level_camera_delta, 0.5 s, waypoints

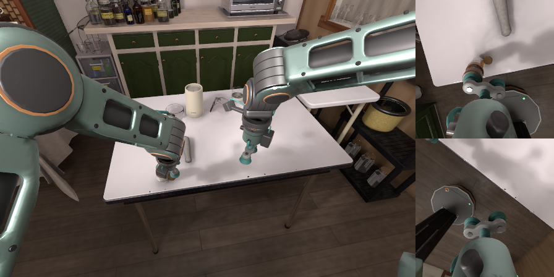R 114 422 378, -2 100 -2, 50 2 87, 40. L -131 537 411, -17 94 30, 92 26 -30, 0. Camera 641, 0 69 72, 100 0 0

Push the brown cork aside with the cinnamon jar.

R500500500 L529500508499501497500
